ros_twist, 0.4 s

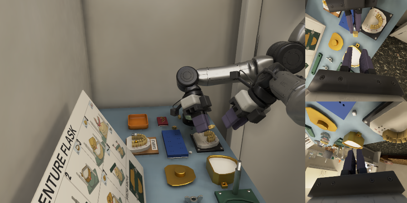R 484 4 97, -39 57 -73, -46 -80 -38, 7. L 405 42 145, 57 -15 -81, -71 -59 -39, 21. Base. Camera 474 751 501, 21 -90 -39, -97 -22 -1

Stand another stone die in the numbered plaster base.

right_twist: {linear: {x: 0.003, y: 0.000, z: 0.004}, angular: {x: 0.02, y: 0.04, z: -0.02}}
right_gripper: {position: 0.000}
left_twist: {linear: {x: 0.083, y: -0.064, z: -0.008}, angular: {x: -0.43, y: -0.52, z: 0.27}}
left_gripper: {position: 0.021}
cmd_vel: {linear: {x: 0.000, y: 0.000}, angular: {z: 0.000}}
